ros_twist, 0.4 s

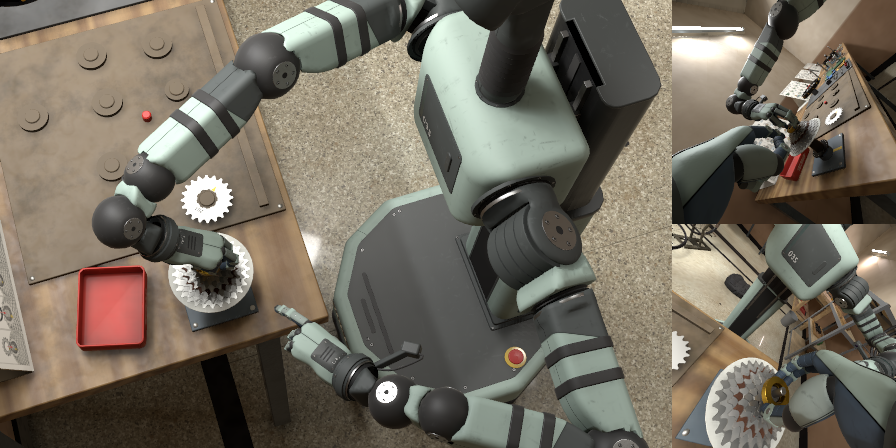R 502 48 994, 0 0 -100, -94 33 0, 34, tips 14 18 104, 20 64 106, 6 65 106, -8 36 47. L 406 208 998, 27 -39 -88, -50 72 -48, 0, tips 27 -65 79, 24 -93 102, 4 -34 54, -8 -32 49. Base. Camera 500 597 2453, -13 -35 -93, -95 31 1

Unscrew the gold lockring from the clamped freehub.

right_twist: {linear: {x: 0.001, y: 0.001, z: 0.002}, angular: {x: 0.03, y: 0.02, z: 0.28}}
right_gripper: {position: 0.035}
right_thumb: {thumb_x: 0.001, thumb_y: -0.036, thumb_z: 0.007}
right_index: {index_x: 0.001, index_y: 0.021, index_z: 0.003}
right_middle: {middle_x: -0.002, middle_y: 0.024, middle_z: 0.005}
right_ring: {ring_x: 0.000, ring_y: 0.000, ring_z: 0.000}
left_twist: {linear: {x: 0.000, y: 0.000, z: 0.000}, angular: {x: 0.00, y: 0.00, z: 0.00}}
left_gripper: {position: 0.000}
left_thumb: {thumb_x: 0.000, thumb_y: 0.000, thumb_z: 0.000}
left_index: {index_x: 0.000, index_y: 0.000, index_z: 0.000}
left_middle: {middle_x: 0.000, middle_y: 0.000, middle_z: 0.000}
left_ring: {ring_x: 0.000, ring_y: 0.000, ring_z: 0.000}
cmd_vel: {linear: {x: 0.000, y: 0.000}, angular: {z: 0.000}}
